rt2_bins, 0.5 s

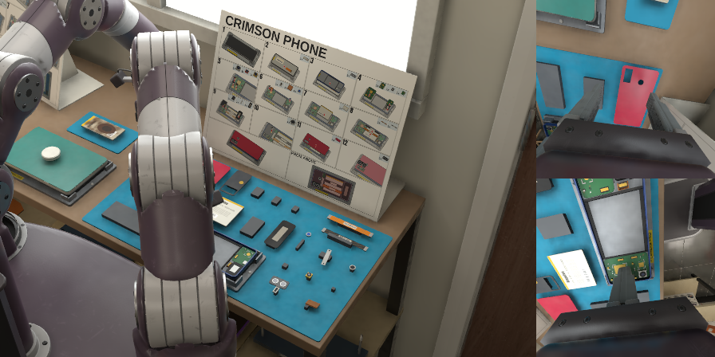R 376 62 35, 0 1 -100, -100 2 0, 0. L 525 217 67, 0 0 -100, 100 -2 0, 78. Base. Camera -397 -586 1066, 63 38 -67, 52 -85 1

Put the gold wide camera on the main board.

0 136 76 142 128 129 128 209 128 128 128 128 128 128 43 128 128 128
